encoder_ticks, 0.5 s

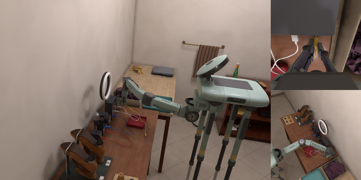R joints -6 102 94 62 -99 -89 -55, 834 -275 854, 8 0 -100, 0 -100 0, 10. Torso joints 590. Base. Camera 466 1672 1921, 12 -90 -42, -98 -17 8
1980,3207,3121,2748,926,1034,1419,10,590,0,0,2048

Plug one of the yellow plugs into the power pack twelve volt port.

1996,3205,3129,2709,929,1035,1442,0,590,0,0,2048
